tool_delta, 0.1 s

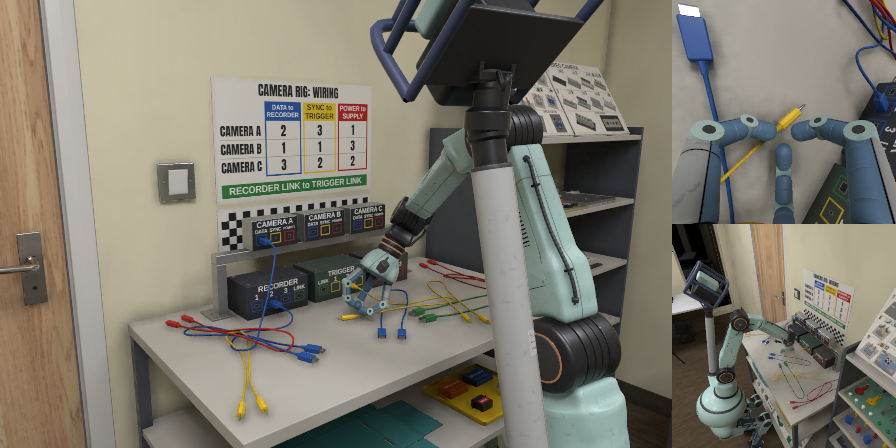R 46 423 1111, -51 83 -22, -73 -28 63, 18, tips 0 -17 133, 15 8 132, -15 8 133. Base. Camera 1296, 0 20 98, 100 0 0

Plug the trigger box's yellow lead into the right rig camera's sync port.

R499499514500500500501t500500500i500500500m500500500 B500500500
